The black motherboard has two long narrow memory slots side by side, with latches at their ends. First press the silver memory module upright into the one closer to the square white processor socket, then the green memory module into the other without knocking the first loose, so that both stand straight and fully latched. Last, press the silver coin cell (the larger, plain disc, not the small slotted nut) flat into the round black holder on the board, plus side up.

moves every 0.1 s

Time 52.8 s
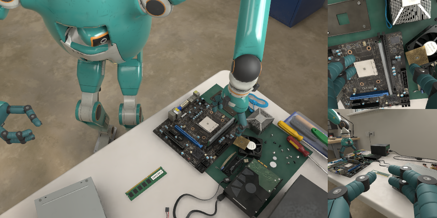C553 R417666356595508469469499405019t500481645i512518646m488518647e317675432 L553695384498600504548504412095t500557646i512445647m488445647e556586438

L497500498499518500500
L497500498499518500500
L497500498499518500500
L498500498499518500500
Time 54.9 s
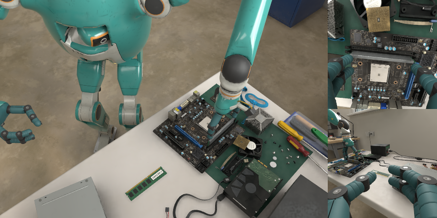C553 R417666356595508469469499405019t500481645i512518646m488518647e317675432 L548696381500600498435498424099t500558646i512443647m488443647e562593441

Lt500516496i500484497m500484497
Lt500530490i500468491m500469491
Lt500535484i500466486m500466486
Lt500527485i500470484m500470484
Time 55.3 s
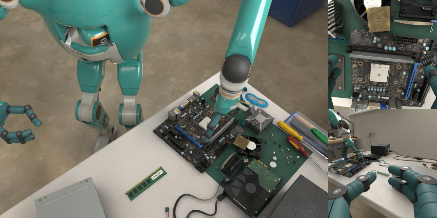C553 R417666356595508469469499405019t500481645i512518646m488518647e317675432 L548696381500600498435498424126t500585638i512415640m488415640e562593441

Lt500516489
Lt500508493
hold
Lt500500499i500501500m500501500
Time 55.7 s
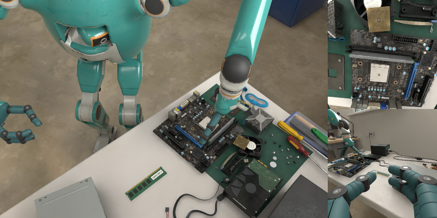C553 R417666356595508469469499405019t500481645i512518646m488518647e317675432 L548696381500600498435499424126t500601626i512398629m488399629e562593441

L500504500t500495504i500506503m500506503
L500511500i500506504m500506504
L500516500t500496504i500505503m500504502
L501517500i500501500m500501500
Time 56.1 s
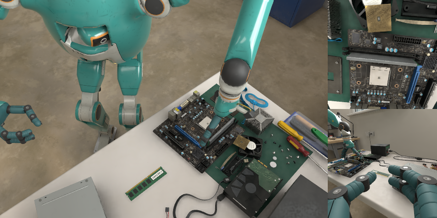C553 R417666356595508469469499405019t500481645i512518646m488518647e317675432 L548700381500600498435499424126t500597630i512405633m488405633e564596440

L500513500t500496503i500504503m500504503
Lt500497502i500501500m500501500
L500501500t500495503i500504503m500505503
Lt500501499i500499499m500499499
Lt500501500i500499499
